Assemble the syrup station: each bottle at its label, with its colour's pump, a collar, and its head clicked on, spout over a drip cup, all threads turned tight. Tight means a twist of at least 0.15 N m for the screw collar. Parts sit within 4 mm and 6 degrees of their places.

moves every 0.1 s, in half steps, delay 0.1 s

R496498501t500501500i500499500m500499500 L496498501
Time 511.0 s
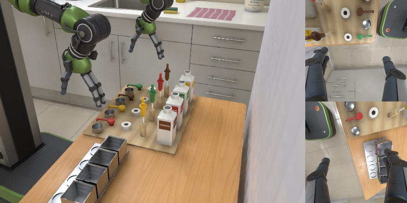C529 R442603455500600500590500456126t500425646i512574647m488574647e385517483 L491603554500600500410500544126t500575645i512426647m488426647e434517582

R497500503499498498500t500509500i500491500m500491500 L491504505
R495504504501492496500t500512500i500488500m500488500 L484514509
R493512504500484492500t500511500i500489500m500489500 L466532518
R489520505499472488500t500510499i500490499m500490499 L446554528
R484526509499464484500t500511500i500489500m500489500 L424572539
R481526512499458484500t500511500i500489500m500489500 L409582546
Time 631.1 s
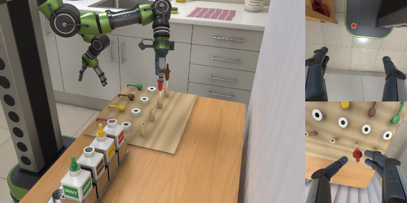C529 R506610509500600500497500600040t500471645i512528646m488528646e421559513 L417665608500600500405500531126t500575645i512426647m488426647e365562624

R498518501
hold
hold
hold
hold
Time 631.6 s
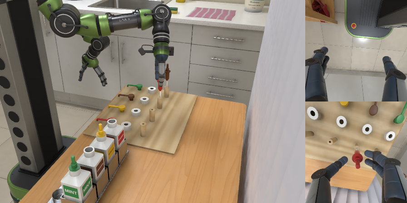C529 R506614509500600500497500600040t500471645i512528646m488528646e420559513 L417665608500600500405500531126t500575645i512426647m488426647e365562624

R498500499t500507500i500492500m500492500
Rt500511500i500488500m500489500
R498502499i500488500m500489500
Rt500505501i500496500m500496500
Rt500502499i500498499m500498499
Rt500506497i500496498m500496498
Rt500509496i500493497m500493497
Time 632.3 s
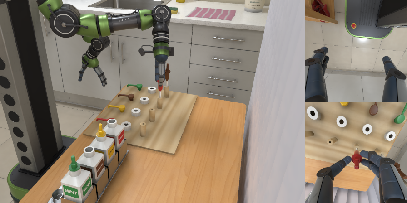C529 R506615509500600500497500600021t500480646i512518647m488519646e420559513 L417665608500600500405500531126t500575645i512426647m488426647e365562624

R498496501m500493498
R498482501i500493498m500493498
R498464501
R498436499
R497412497
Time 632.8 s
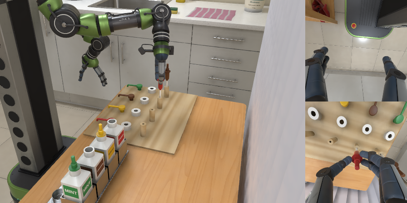C529 R506613509500600500497500600019t500482644i512517646m488518646e420559513 L417665608500600500405500531126t500575645i512426647m488426647e365562624

R493412490
R487424479
R473444452
R461456424
R447462397
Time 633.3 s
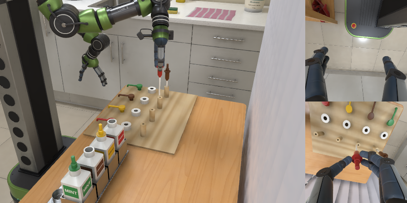C529 R505598506500600500496500600019t500482644i512517646m488518646e420559512 L417665608500600500405500531126t500575645i512426647m488426647e365562624

R440460380
R435460373
R433460372501500502500
R433460372
R433462372
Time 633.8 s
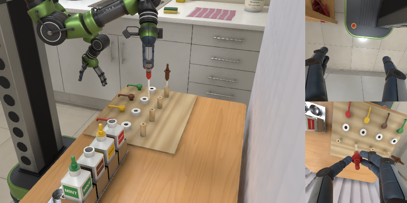C529 R494590483500600501496499600019t500482644i512517646m488518646e412564504 L417665608500600500405500531126t500575645i512426647m488426647e365562624

R435460371500500500500
R433460372
R433460372500500500500
R433460372
R436462375500500500500
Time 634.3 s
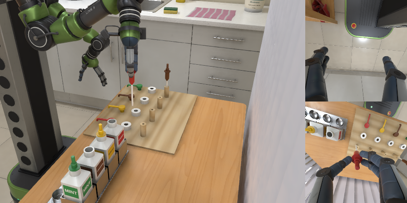C529 R482583460500600502496498600019t500482644i512517646m488518646e406566496 L417665608500600500405500531126t500575645i512426647m488426647e365562624

R441466384
R452480408
R464492434
R479498463
R489500483
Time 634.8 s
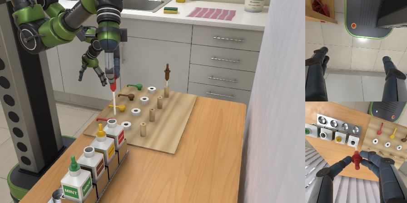C529 R470577437500600503496497600019t500482644i512517646m488518646e405565488 L417665607500600500405500531126t500575645i512426647m488426647e365562624

hold
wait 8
R497498503
hold
hold
R499496502
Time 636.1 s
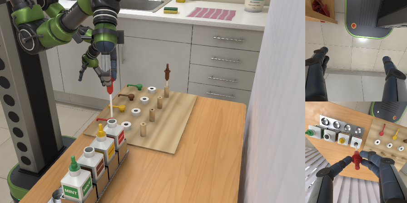C529 R469577433500600502496498600019t500482644i512517646m488518646e404565487 L417665607500600500405500531126t500575645i512426647m488426647e365562624

hold
hold
R498508501
R496520501
R496540501
R497556503
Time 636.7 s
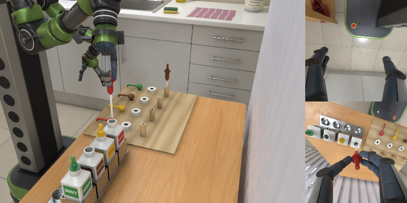C529 R469578434500600502496498600019t500482644i512517646m488518646e404565488 L417665607500600500405500531126t500575645i512426647m488426647e365562624

R499576502
R499590502
R498590501
R496584501
R496570501
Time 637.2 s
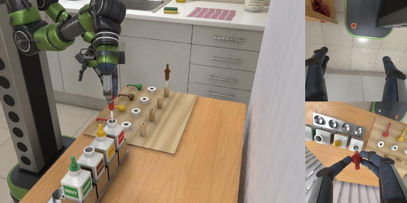C529 R469593434499600502496498600019t500482644i512517646m488518646e398568490 L417665607500600500405500531126t500575645i512426647m488426647e365562624

R497560503
R499554502
R499550502
R498546501
R498536501
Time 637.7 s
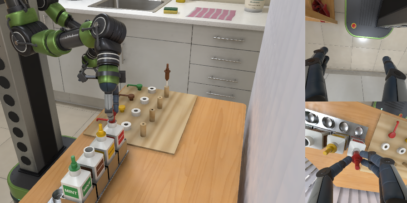C529 R469605434500600502496498600019t500482644i512517646m488518646e395569492 L417665607500600500405500531126t500575645i512426647m488426647e365562624

R498522501
hold
hold
hold
Rt500504499i500497499m500496499
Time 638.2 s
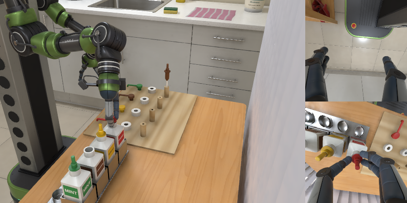C529 R468611434500600502496498600018t500482644i512517646m488518646e394569493 L417665608500600500405500531126t500575645i512426647m488426647e365562624

Rt500501500i500499500m500499500
R498498501t500498500i500502500m500502500
R498496501t500497500i500503500m500503500
R499484502t500496500i500504500m500504500
R501466504t500493500i500508500m500507500
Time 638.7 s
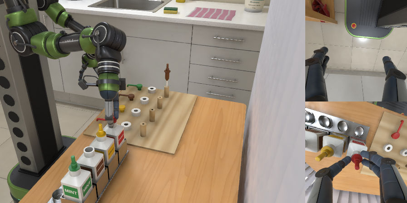C529 R468611434500600502496498600023t500479644i512519646m488520646e394569493 L417665607500600500405500531126t500575645i512426647m488426647e365562624

R505442515i500508500
R510428528t500495501
R522438552t500497501m500503500
R533456576
R544478600
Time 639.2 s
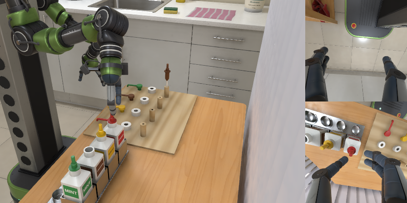C529 R471600439500600502496498600038t500472645i512527646m488527646e396569493 L417665607500600500405500531126t500575645i512426647m488426647e365562624

R552492618
R557500629500500500500
R558502633
R559504635
R559504635500500500500
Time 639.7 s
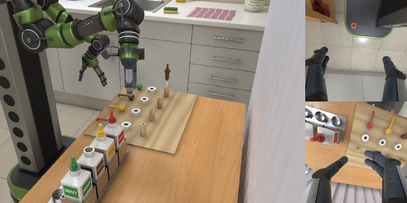C529 R481599460500600501496499600039t500472645i512528646m488528646e400568498 L417665608500600500405500531126t500575645i512426647m488426647e365562624

R559504635
R559502635
R559504635
R560502634
R559502635500500500500
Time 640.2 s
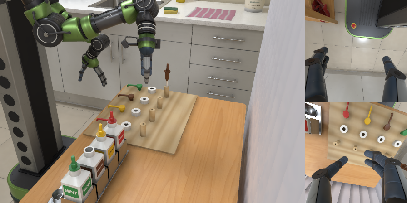C529 R494600490499600501497499600039t500472645i512528646m488528646e409565505 L417665608500600500405500531126t500575645i512426647m488426647e365562624

R559502635
R558502633
R558504633
R554504628
R552504620
